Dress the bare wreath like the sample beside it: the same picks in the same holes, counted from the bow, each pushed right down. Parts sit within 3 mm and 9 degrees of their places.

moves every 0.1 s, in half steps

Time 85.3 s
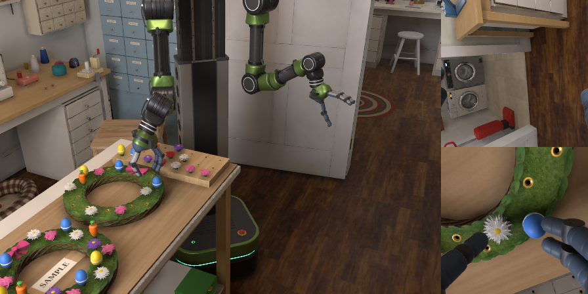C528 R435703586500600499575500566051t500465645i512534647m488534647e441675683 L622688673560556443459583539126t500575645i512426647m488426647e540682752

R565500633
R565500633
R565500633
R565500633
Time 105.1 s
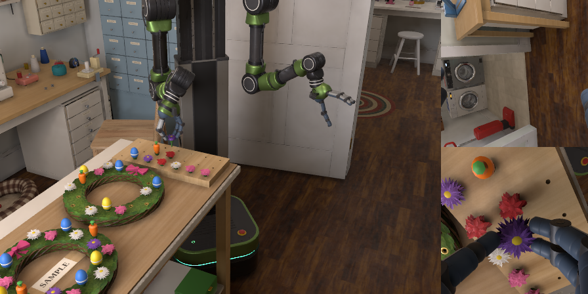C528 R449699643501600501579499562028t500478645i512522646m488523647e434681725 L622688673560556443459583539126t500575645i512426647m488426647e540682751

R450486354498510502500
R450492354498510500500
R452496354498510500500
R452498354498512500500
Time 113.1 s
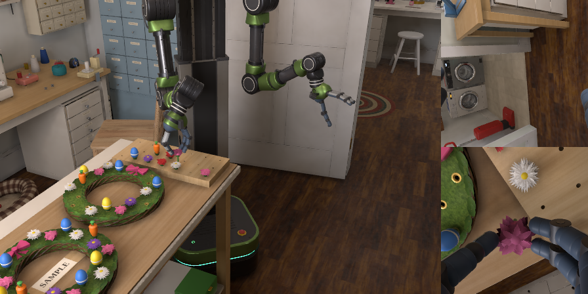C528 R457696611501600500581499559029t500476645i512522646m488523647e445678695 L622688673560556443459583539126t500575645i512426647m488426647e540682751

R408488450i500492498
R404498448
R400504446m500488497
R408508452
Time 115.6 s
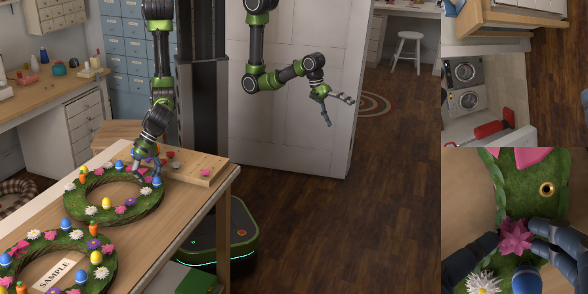C528 R432718598500600499581501559028t500476645i512522646m488522646e439678693 L622688674560556443459583539126t500575645i512426647m488426647e540682751

R500496500t500503499i500498499m500497499
R500484500t500499500i500501500m500501500
R500470502t500498500i500502500m500502500
R500452502t500497500i500503500m500503500
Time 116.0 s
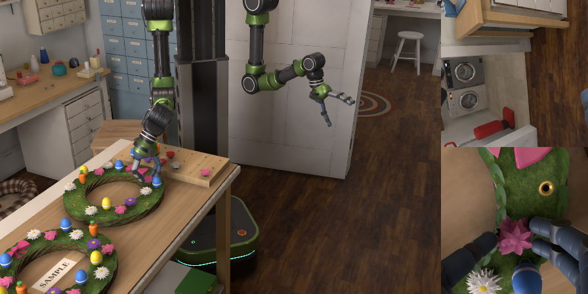C528 R433716598500600500581500559032t500474645i512523646m488524646e439678692 L622688673560556443459583539126t500575645i512426647m488426647e540682751

R502442506t500496500i500504500m500504500
R511440518t500491500i500510500m500509500
R525446535t500493500
R546458558m500506500
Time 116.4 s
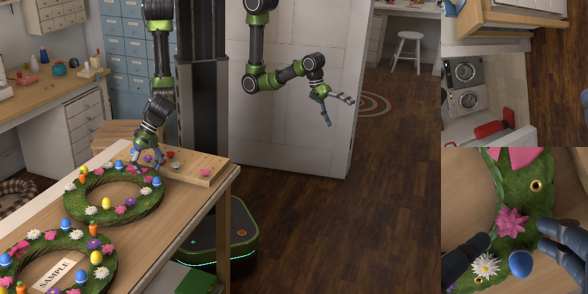C528 R434708599500600500581500559047t500467645i512531646m488531647e440678692 L622688673560556443459583539126t500575645i512426647m488426647e540682751

R559470576
R565482581
R563490581
R563498581
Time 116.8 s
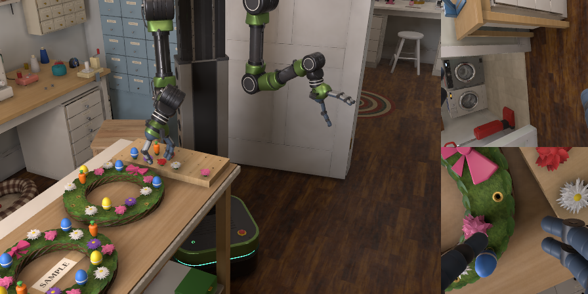C528 R443704611499600500581501559051t500466645i512534646m488534647e441680700 L622688674560556443459583539126t500575645i512426647m488426647e540682751

R565504585502502498500
R559508578
R549510566
R532508543
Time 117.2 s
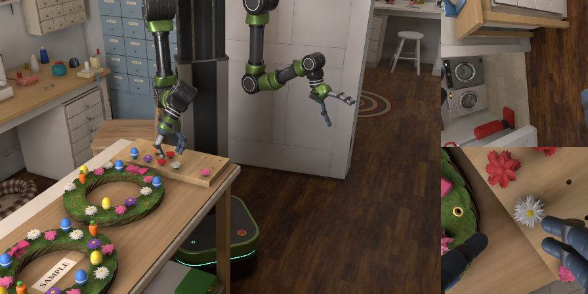C528 R453705622500600500581500559051t500466645i512534646m488534647e440681708 L622688673560556443459583539126t500575645i512426647m488426647e540682751

hold
hold
R502500504
hold
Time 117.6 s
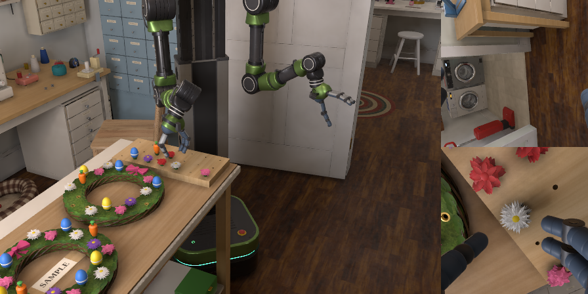C528 R455706625500600501581500558051t500466645i512534646m488534647e440681710 L622688673560556443459583539126t500575645i512426647m488426647e540682751

hold
R500530504498498500500t500504500i500496500m500496500
R500560504i500495500m500495500
R498578504t500504500m500495500
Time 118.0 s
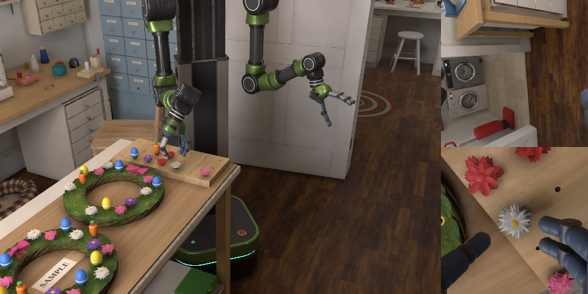C528 R455709625500600500581500559046t500468645i512531646m488531647e440681711 L622688673560556443459583539126t500575645i512426647m488426647e540682751

R498572502t500504500i500495500m500495500
R498550502t500504500i500495500m500495500
Rt500504500i500495500m500495500
Rt500504500i500495500m500495500
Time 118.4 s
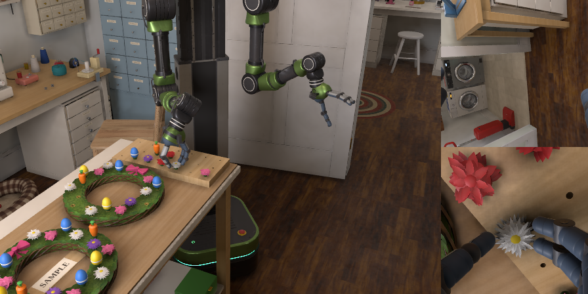C528 R455718625500600500581500559036t500473645i512526646m488525647e439682714 L622688673560556443459583539126t500575645i512426647m488426647e540682751

Rt500504500i500495500m500495500
R500496502t500504500i500495500m500495500
R498488502t500501500i500499500m500498500
R498476502t500506498i500496498m500495498
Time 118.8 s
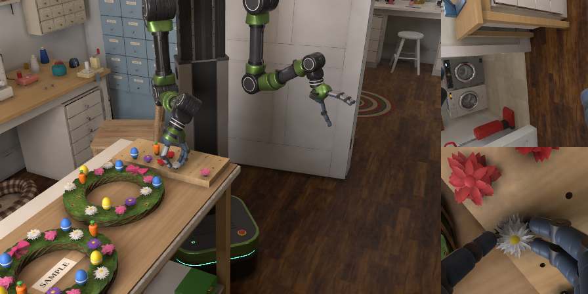C528 R455718625500600500581500559031t500474645i512523647m488523647e439682714 L622688673560556443459583539126t500575645i512426647m488426647e540682751

R498462502t500511496i500492497m500492497
R500452502t500512496i500491497m500491497
R498446500t500512496i500490497m500490497
R486442491t500511497
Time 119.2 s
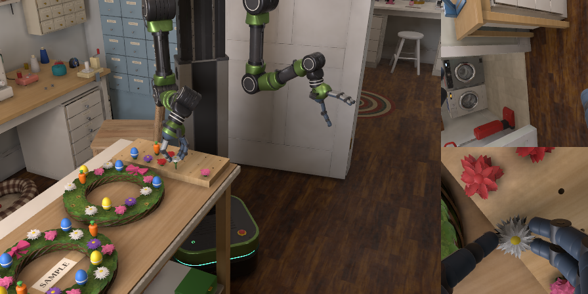C528 R455711625500600500581500559029t500476644i512522646m488522646e439682713 L622688673560556443459583539126t500575645i512426647m488426647e540682751

R471440483
R447448468
R428460455
R416476447
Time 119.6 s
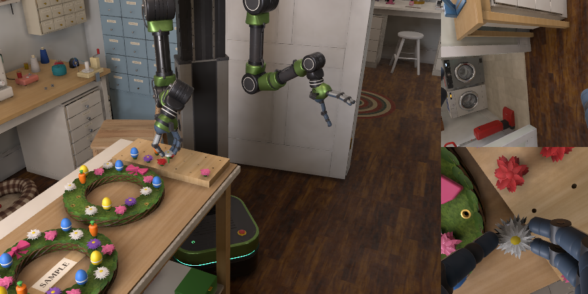C528 R448703620500600500581500559029t500476644i512522646m488522646e440681708 L622688673560556443459583539126t500575645i512426647m488426647e540682751

R414490445
R422500451
R434506457
R453506472
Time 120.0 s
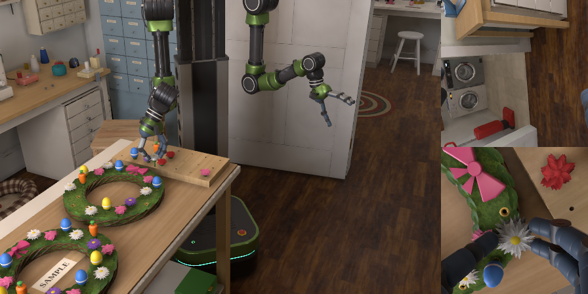C528 R436703612500600500581499559029t500476644i512522646m488522646e439680702 L622688673560556443459583539126t500575645i512426647m488426647e540682751

hold
hold
hold
hold
R500526502
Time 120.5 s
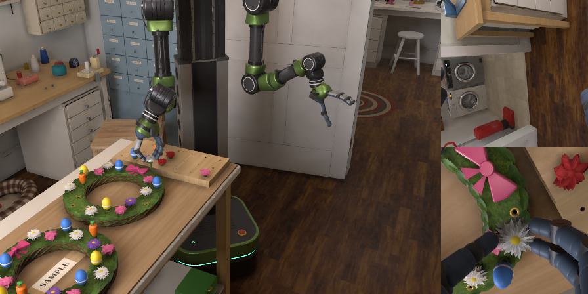C528 R434704611500600500581500559029t500476644i512522646m488522646e439680701 L622688673560556443459583539126t500575645i512426647m488426647e540682751

R500552502
R500568502
R500566502
R500556502
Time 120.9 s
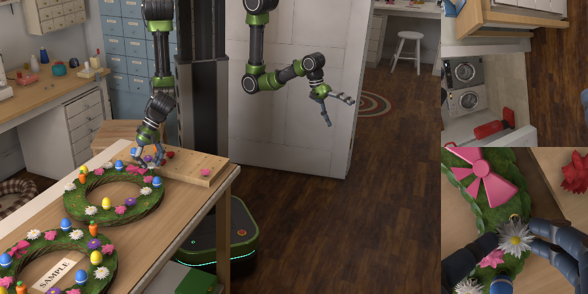C528 R434711611500600500581500559029t500476644i512522646m488522646e439681704 L622688673560556443459583539126t500575645i512426647m488426647e540682751

R500546502
R498530502
hold
R498506502
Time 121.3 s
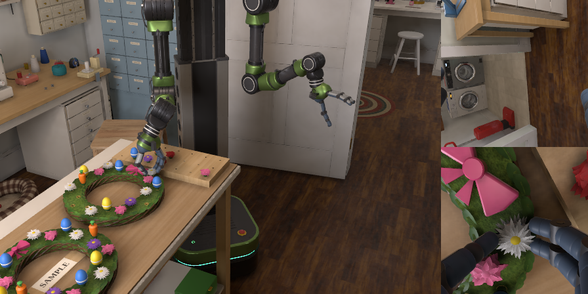C528 R434718611500600500581500559029t500476644i512522646m488522646e438681705 L622688673560556443459583539126t500575645i512426647m488426647e540682751

hold
hold
R500500502t500506499i500495499m500495499
R500494502t500501500i500500501m500500501
R500484502t500499500i500502500m500502500
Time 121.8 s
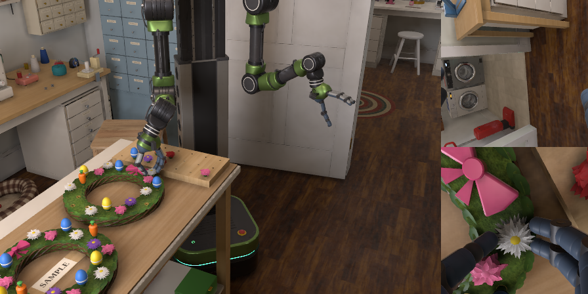C528 R434718611500600500581500559031t500475645i512523647m488523647e438681705 L622688673560556443459583539126t500575645i512426647m488426647e540682751

R498470502t500497500i500503500m500503500
R498452502
R500440504
R499432514i500502500m500503500
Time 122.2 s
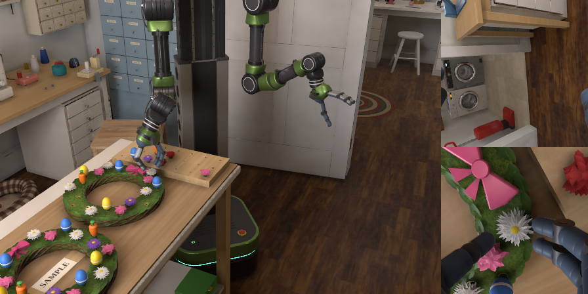C528 R434711611500600500581500559036t500472645i512525646m488525647e438681704 L622688673560556443459583539126t500575645i512426647m488426647e540682751

R499430532t500499500i500502500
R498434562i500502500
R498442590
R498458606t500499501
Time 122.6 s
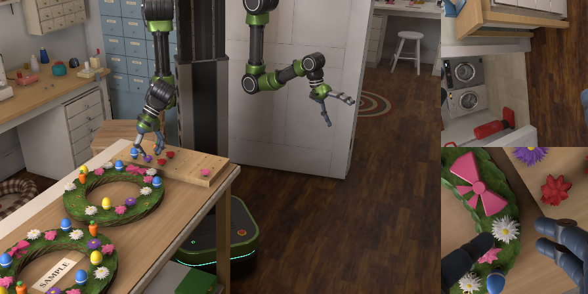C528 R434701620500600499581500559039t500472645i512527646m488528647e438681707 L622688673560556443459583539126t500575645i512426647m488426647e540682751

R498472612
R498486608
R496494604
R496502606
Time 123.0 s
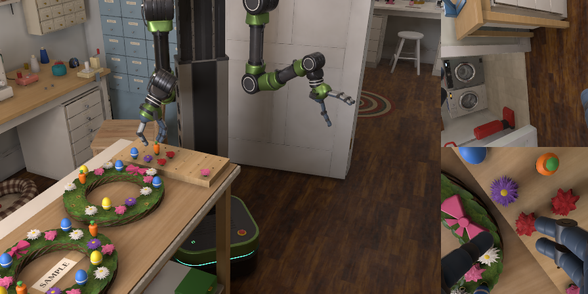C528 R434699637500600499581500559040t500471646i512528646m488528647e436682722 L622688674560556443459583539126t500575645i512426647m488426647e540682751

R496506610
R498508602
R497510586
R498508556
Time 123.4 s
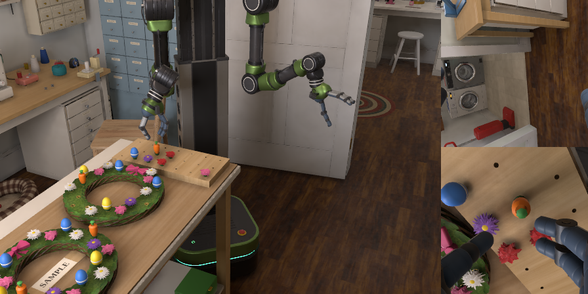C528 R433700651500600499581500559040t500471646i512528646m488528647e433679738 L622688674560556443459583539126t500575645i512426647m488426647e540682751

hold
hold
hold
hold
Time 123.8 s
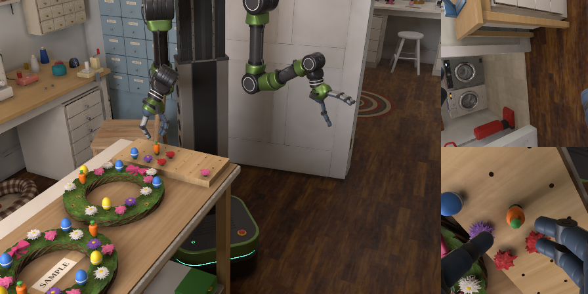C528 R433701654500600500581500559040t500471646i512528646m488528647e432678742 L622688673560556443459583539126t500575645i512426647m488426647e540682751

hold
R500530502500500502500t500505500i500496500m500496500
R500560504t500506500i500495500m500495500
R500578504t500506500m500495500
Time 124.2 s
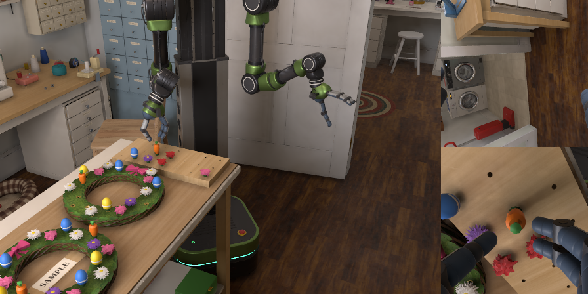C528 R433704654499600500581500559034t500474646i512525646m488525647e432678743 L622688673560556443459583539126t500575645i512426647m488426647e540682751

R498574504t500506500i500495500m500495500
R498552502t500506500i500495500m500495500
Rt500506500i500495500m500495500
Rt500506500i500495500m500495500
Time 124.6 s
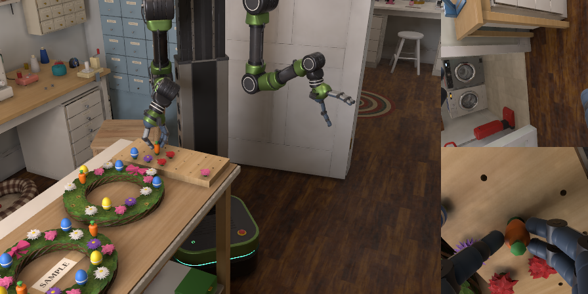C528 R433713654499600500581501559021t500481646i512519646m488519647e431677746 L622688673560556443459583539126t500575645i512426647m488426647e540682751

Rt500506500i500495500m500495500
R500496502t500502500i500499500m500499500
R500488502t500506497i500497498m500495498
R500476502t500511495i500493497m500492497
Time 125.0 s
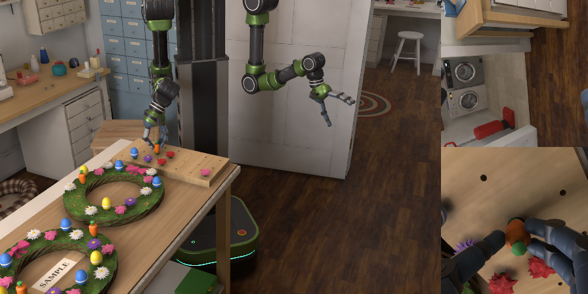C528 R433713654499600500581501559018t500483646i512518647m488518647e431677747 L622688673560556443459583539126t500575645i512426647m488426647e540682751

R500462500t500514494i500490496m500489496
R500452500t500512495
R498444500t500512495i500490497m500489496
R498430494
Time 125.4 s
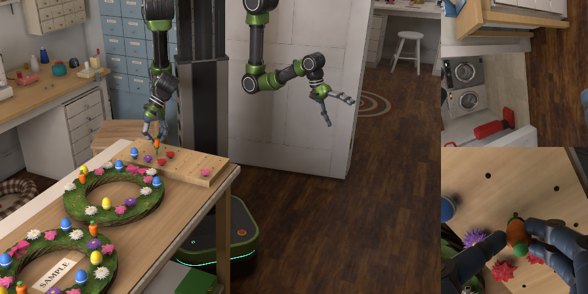C528 R433707654499600500581501559016t500485645i512517646m488518647e431678745 L622688673560556443459583539126t500575645i512426647m488426647e540682751

R499418482
R502420460
R503432436
R504454408
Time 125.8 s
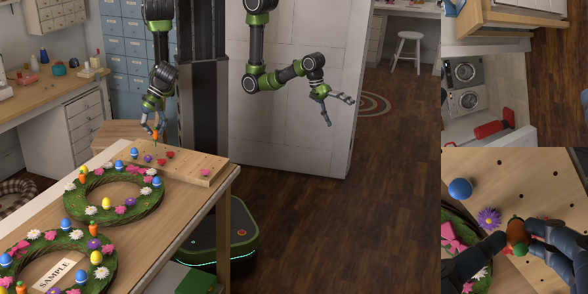C528 R434694647499600500581501559015t500485645i512517646m488518647e434680734 L622688674560556443459583539126t500575645i512426647m488426647e540682751

R503474386
R503490368
R504496358
R504498352
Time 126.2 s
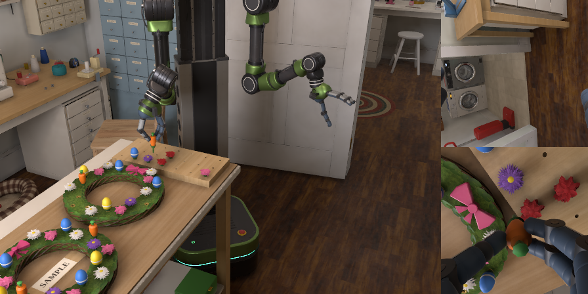C528 R434693627499600500581500559015t500485645i512517646m488518647e438682713 L622688673560556443459583539126t500575645i512426647m488426647e540682751

R504496350
R504496350
R504496348
R504498348
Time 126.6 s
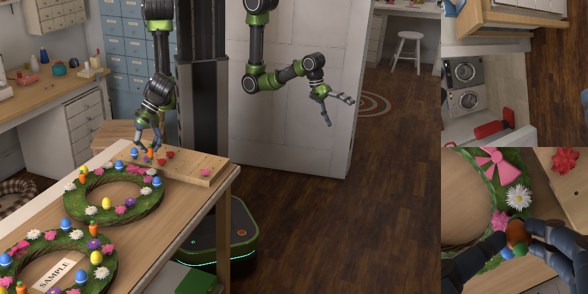C528 R434692603499600501581500559015t500485645i512517646m488518647e440678692 L622688673560556443459583539126t500575645i512426647m488426647e540682751

R504498348
R504498350
R506498354
R505504370
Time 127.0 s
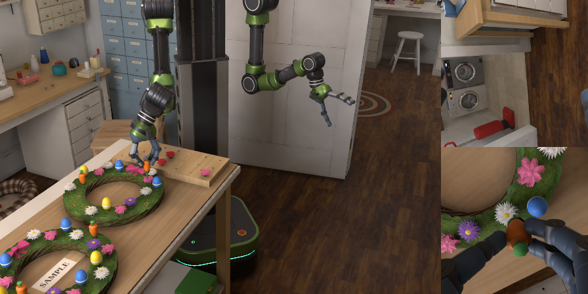C528 R435692580499600501581500559015t500485645i512517646m488518647e441670672 L622688673560556443459583539126t500575645i512426647m488426647e540682751

R504512392
R503528420
R502540444
R501536468
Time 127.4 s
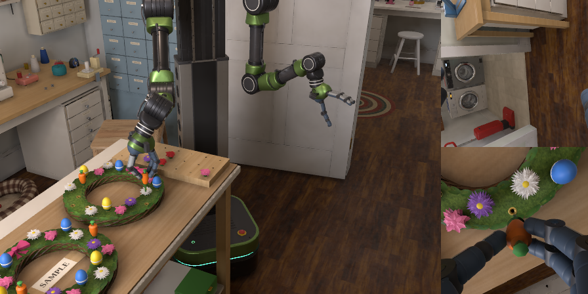C528 R435697567499600501581500559015t500485645i512517646m488518647e442662661 L622688673560556443459583539126t500575645i512426647m488426647e540682752

R501522486
hold
hold
hold
hold
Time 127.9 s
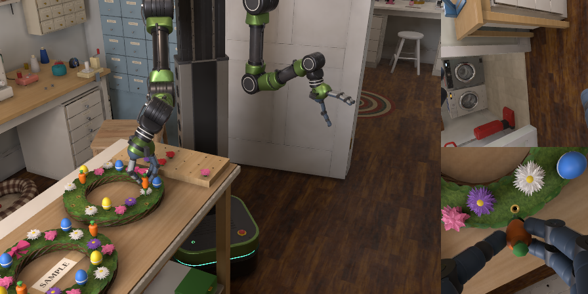C528 R435699566499600500581501559015t500485645i512517646m488518647e442662660 L622688673560556443459583539126t500575645i512426647m488426647e540682752

R500526502500500498500
R500552502
R500568502
R500566502
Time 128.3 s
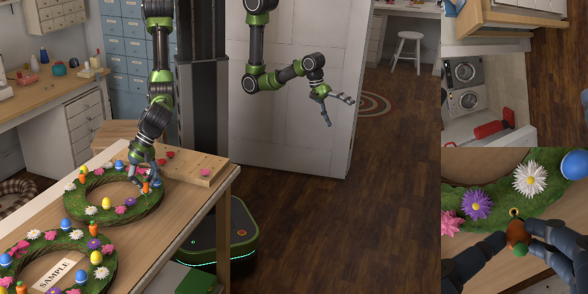C528 R435703566500600500581500559015t500485645i512517646m488518647e442662661 L622688673560556443459583539126t500575645i512426647m488426647e540682752

R500556502
R500546502
R500530502
hold
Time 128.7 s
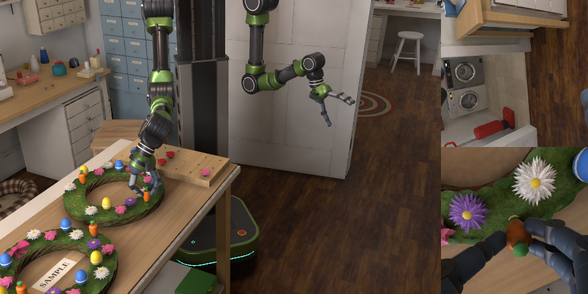C528 R435712565500600500581500559015t500485645i512517646m488518647e442663662 L622688673560556443459583539126t500575645i512426647m488426647e540682752

hold
hold
R500500504t500508497i500492497m500491497
R500496504t500503499i500497499m500497499
R500484504t500499500i500501500m500501500
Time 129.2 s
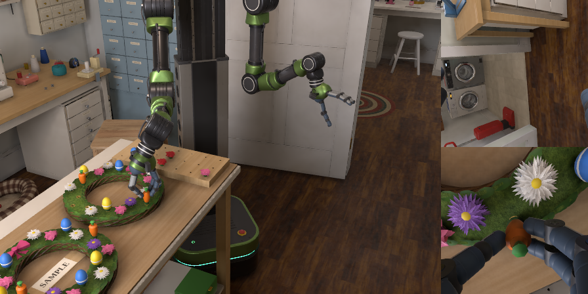C528 R435713565500600500581500559016t500484645i512517646m488517647e442663662 L622688673560556443459583539126t500575645i512426647m488426647e540682752

R500470502t500498500i500503500m500502500
R500452502t500498500i500504500m500504500
R504440506t500497500i500504500m500504500
R519444521t500487500i500512500m500512500
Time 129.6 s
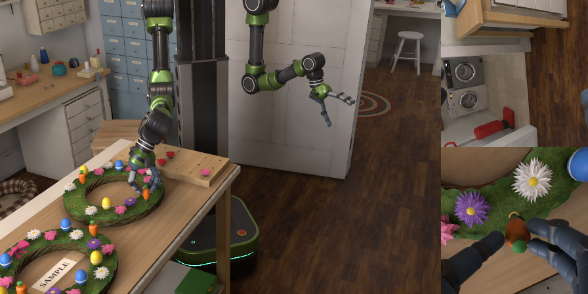C528 R435709566500600500581500559022t500482645i512520646m488520647e442663662 L622688673560556443459583539126t500575645i512426647m488426647e540682752

R540454540t500484500i500513500m500513500
R565468565
R583478583
R596486596
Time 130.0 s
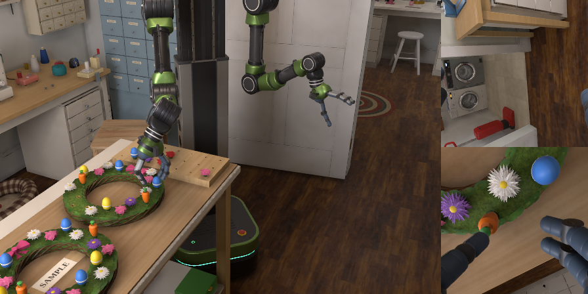C528 R444702573500600500581500559050t500466645i512533646m488533647e445666667 L622688673560556443459583539126t500575645i512426647m488426647e540682752

R600490602t500499500
R604494604
R604498604
R604502602
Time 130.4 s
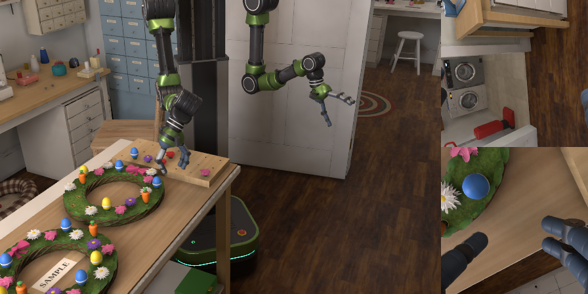C528 R458700586500600499581500559052t500465645i512534646m488534647e450672677 L622688674560556443459583539126t500575645i512426647m488426647e540682752

R602508602
R600514602
R598518598
R583522585
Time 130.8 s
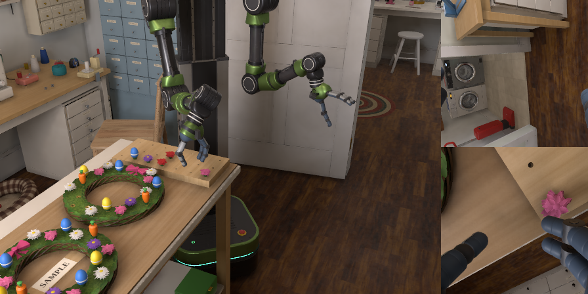C528 R476702603500600500581501559052t500465645i512534646m488534647e453675687 L622688673560556443459583539126t500575645i512426647m488426647e540682751

R565524567
R540518542
hold
R506504510
